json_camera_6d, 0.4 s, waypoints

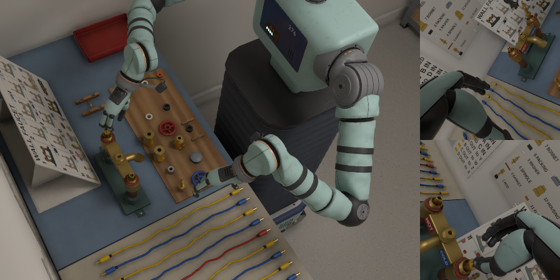R -253 -47 1441, -18 52 83, -60 61 -52, 26, tips 13 20 104, 20 59 105, 6 58 105. L 15 121 1346, -9 51 86, 98 -10 17, 81, tips 13 10 103, 18 -89 104, 3 -90 105. Base. Camera 1458, 9 -51 -86
{"right": {"position": [-0.253, -0.047, 1.441], "rotation": [0.776, 0.597, -0.204, -0.603, 0.608, -0.517], "gripper": 0.026, "thumb": [0.013, 0.020, 0.104], "index": [0.020, 0.059, 0.105], "middle": [0.006, 0.058, 0.105]}, "left": {"position": [0.015, 0.121, 1.346], "rotation": [-0.174, -0.855, 0.489, 0.981, -0.105, 0.166], "gripper": 0.081, "thumb": [0.013, 0.010, 0.103], "index": [0.018, -0.089, 0.104], "middle": [0.003, -0.090, 0.105]}, "base": [0.000, 0.000, 0.000]}

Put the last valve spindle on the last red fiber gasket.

{"right": {"position": [-0.125, 0.047, 1.480], "rotation": [0.896, 0.424, -0.129, -0.426, 0.743, -0.517], "gripper": 0.026, "thumb": [0.012, 0.020, 0.104], "index": [0.020, 0.058, 0.105], "middle": [0.006, 0.058, 0.105]}, "left": {"position": [0.016, 0.122, 1.346], "rotation": [-0.174, -0.855, 0.489, 0.981, -0.105, 0.166], "gripper": 0.081, "thumb": [0.013, 0.010, 0.103], "index": [0.018, -0.089, 0.104], "middle": [0.003, -0.090, 0.105]}, "base": [0.000, 0.000, 0.000]}
